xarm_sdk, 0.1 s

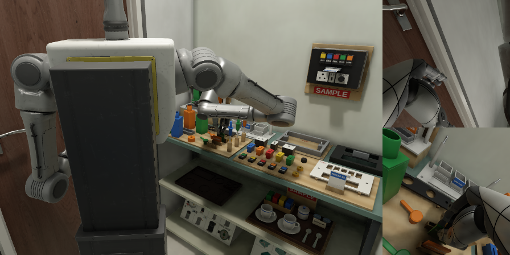R 513 -377 69, 0 0 -100, 64 -77 0, 0, tips 17 42 133, 26 58 135, 7 58 134, -11 46 61. L 204 317 441, -28 33 90, 0 -94 35, 104, tips 9 10 133, 25 -112 135, 6 -113 135, -11 -113 131. Base. Camera -701 -161 612, 92 -5 -39, -6 -100 0
right.set_servo_cartesian([512.6, -376.9, 68.6, -179.8, 0.0, 39.8])
right.set_gripper_position(0)
right.move_thumb(17.2, 42.0, 133.3)
right.move_index(25.7, 58.0, 135.0)
right.move_middle(7.3, 58.1, 134.4)
right.move_ring(-11.0, 45.8, 60.8)
left.set_servo_cartesian([204.4, 317.3, 441.2, 21.2, 15.4, -173.9])
left.set_gripper_position(850)
left.move_thumb(8.8, 10.0, 133.1)
left.move_index(24.9, -112.4, 134.9)
left.move_middle(6.5, -112.6, 135.3)
left.move_ring(-11.4, -113.2, 131.3)
base.move(0.0, 0.0, 0.0)

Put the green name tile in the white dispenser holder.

right.set_servo_cartesian([514.8, -378.2, 84.5, -179.8, 0.1, 39.8])
right.set_gripper_position(1)
right.move_thumb(17.8, 51.1, 130.3)
right.move_index(24.6, 53.1, 133.2)
right.move_middle(6.8, 53.7, 132.4)
right.move_ring(-11.0, 45.8, 60.7)
left.set_servo_cartesian([204.2, 317.3, 441.2, 21.2, 15.4, -173.9])
